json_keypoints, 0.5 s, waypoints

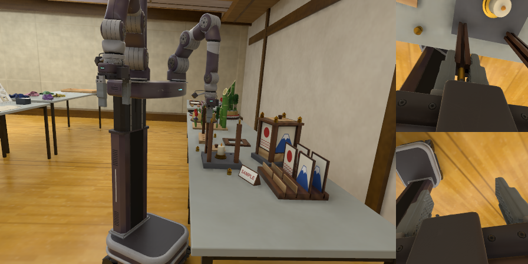R 239 -500 349, 0 0 -100, 0 -100 0, 94. L 323 100 220, 1 0 -100, 50 -86 0, 21. Base. Camera 852 -1106 443, -43 88 -22, 89 45 5
{"right": {"points": [239.1, -500.2, 468.8, 238.8, -442.9, 349.0, 238.9, -556.9, 348.7]}, "left": {"points": [322.3, 99.8, 340.1, 333.7, 81.8, 220.2, 312.8, 117.6, 220.0]}, "base": [0.0, 0.0, 0.000]}

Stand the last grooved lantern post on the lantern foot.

{"right": {"points": [239.2, -499.9, 469.0, 238.9, -442.6, 349.1, 238.9, -556.6, 348.8]}, "left": {"points": [322.3, 100.0, 339.7, 338.1, 73.8, 219.9, 308.5, 125.4, 219.5]}, "base": [0.2, 0.3, 0.000]}
